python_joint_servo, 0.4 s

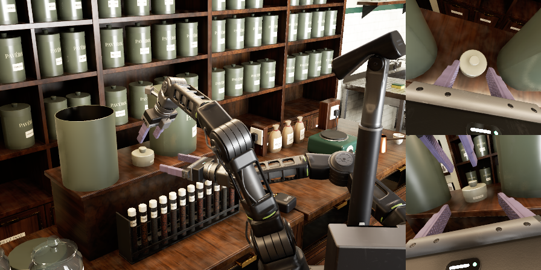R joints -31 77 54 75 12 -33 108, 437 523 290, 46 89 -1, 89 -46 0, 104. L joints 2 -3 -24 76 150 -60 17, 468 611 378, 43 43 -79, 71 -70 1, 59. Torso joints 588. Camera -1006 340 907, 94 5 -33, 5 -100 0
right.servo_j([-0.538, 1.342, 0.939, 1.306, 0.206, -0.572, 1.881])
right.gripper.move(0.104)
left.servo_j([0.040, -0.055, -0.418, 1.330, 2.625, -1.053, 0.300])
left.gripper.move(0.059)
torso.move(0.588)

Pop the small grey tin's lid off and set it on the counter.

right.servo_j([-0.539, 1.343, 0.939, 1.304, 0.206, -0.571, 1.881])
left.servo_j([0.049, -0.032, -0.430, 1.329, 2.640, -1.027, 0.291])
